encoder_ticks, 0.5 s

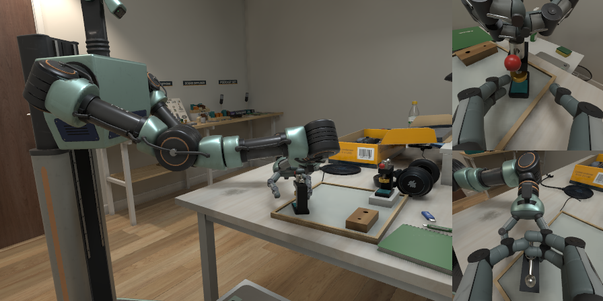R joints 56 -5 40 58 -102 0, 622 8 876, -20 84 -50, 97 24 1, 0, tips 0 -6 129, 12 4 130, -12 2 128. L joints 32 -2 67 59 -87 12, 612 15 799, 12 -88 -47, -99 -14 0, 67, tips 0 45 146, 12 -35 147, -12 -43 146. Torso joints 591. Base. Camera 588 -872 1108, -18 96 -19, 98 18 -6
2690,1994,2501,2706,892,2044,0,0,-6,129,12,4,130,-12,2,128,2415,2023,2814,2722,1060,2190,67,0,45,146,12,-35,147,-12,-43,146,591,0,0,2048

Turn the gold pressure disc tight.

2690,1996,2477,2704,897,2035,1,0,-5,129,12,3,130,-12,2,130,2406,1996,2827,2695,1067,2198,71,0,44,145,12,-43,147,-12,-44,146,590,0,0,2048
